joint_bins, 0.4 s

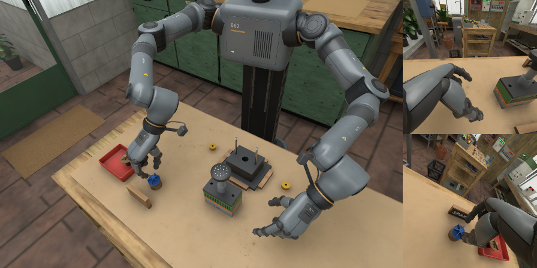R joints 88 36 -75 55 -119 73 -115, 737 -81 956, 0 0 -100, 92 -40 0, 13, tips 17 25 124, 25 65 125, 6 44 75, -13 40 67. L joints 45 56 -30 75 88 -57 25, 715 283 930, -6 -61 -79, -100 0 7, 51, tips 17 0 124, 28 -92 125, 6 -44 75, -13 -41 66. Torso joints 599. Base. Camera 1035 326 1575, -58 -39 -72, -48 87 -8

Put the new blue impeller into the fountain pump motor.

125 127 127 127 127 125 129 33 128 129 128 128 130 128 128 128 128 128 128 128 128 128 128 128 128 128 128 137 128 128 128 128 128 128 128 128 128 128 128 128 128 128 128 128
